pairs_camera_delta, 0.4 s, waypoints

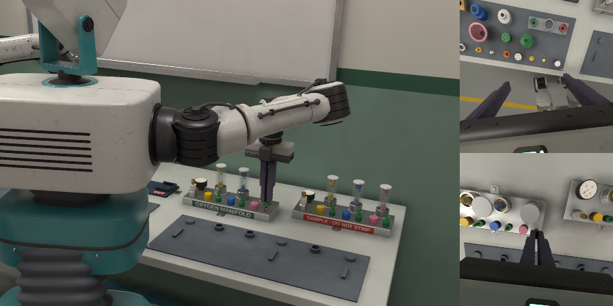R 106 123 1436, -3 94 34, 92 16 -36, 6. L -417 -26 1297, -3 94 34, 100 6 -8, 128. Base. Camera 1435, 3 -94 -34

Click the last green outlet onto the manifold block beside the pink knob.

R: position x=+0 y=+2 z=+1 rotation rx=+0.2 ry=+0.0 rz=+0.0 grip=-6 | L: position x=+0 y=+0 z=+0 | base forward=-1 left=+0 turn_left=+0.0
